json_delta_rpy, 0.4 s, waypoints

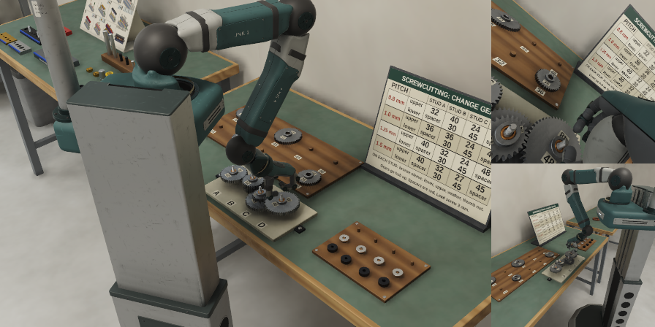R 285 -166 65, 2 0 -100, 76 -65 2, 12, tips 17 27 104, 18 65 105, 7 43 71. Base. Camera -1077 -696 1173, 75 35 -56, 36 -93 -9

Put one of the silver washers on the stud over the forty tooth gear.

{"arm": {"position": {"x": -12.0, "y": -34.4, "z": 37.2}, "rotation": {"roll": -0.6, "pitch": 0.6, "yaw": -5.8}, "grip": 0.23, "thumb": {"thumb_x": -0.2, "thumb_y": -6.7, "thumb_z": 1.4}, "index": {"index_x": -1.4, "index_y": 7.2, "index_z": 2.4}, "middle": {"middle_x": 0.0, "middle_y": 0.0, "middle_z": 2.7}}}
